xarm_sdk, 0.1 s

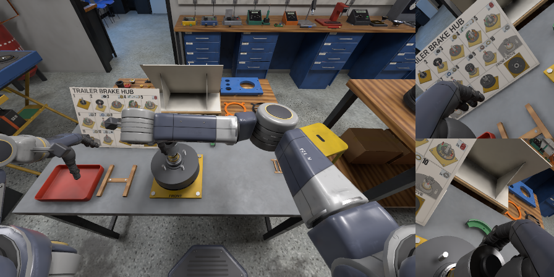R 455 137 233, 0 0 -100, 98 -20 0, 51, tips 15 14 124, 24 80 125, 6 80 125, -10 41 57, -22 42 52. L 389 396 239, 0 0 -100, -100 0 0, 96, tips 15 12 123, 21 -106 124, 4 -106 125, -13 -107 122, -28 -104 102. Base. Head 0 50. Camera 111 3 676, 64 0 -77, 0 -100 0
right.set_servo_cartesian([454.8, 136.6, 233.2, 179.9, -0.1, 78.2])
right.set_gripper_position(452)
right.move_thumb(15.3, 13.7, 124.4)
right.move_index(24.1, 79.7, 125.4)
right.move_middle(5.8, 79.9, 125.2)
right.move_ring(-9.6, 41.0, 57.0)
right.move_little(-21.7, 41.6, 51.6)
left.set_servo_cartesian([389.1, 395.5, 238.9, 179.9, 0.2, -90.0])
left.set_gripper_position(850)
left.move_thumb(15.1, 12.0, 123.1)
left.move_index(21.1, -105.7, 124.2)
left.move_middle(4.0, -106.2, 125.3)
left.move_ring(-12.5, -106.9, 121.5)
left.move_little(-28.1, -104.4, 102.2)
base.move(0.0, 0.0, 0.0)
head.move(0.0, 49.9)

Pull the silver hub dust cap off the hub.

right.set_servo_cartesian([454.3, 135.8, 234.4, 180.0, 0.1, 78.2])
right.set_gripper_position(320)
right.move_thumb(18.2, 50.5, 114.1)
right.move_index(21.8, 60.1, 121.6)
right.move_middle(5.8, 59.3, 119.2)
right.move_ring(-10.6, 42.2, 55.9)
right.move_little(-21.3, 41.5, 51.6)
left.set_servo_cartesian([388.8, 395.5, 239.3, 179.9, 0.3, -90.0])
base.move(-0.2, 0.0, 0.0)
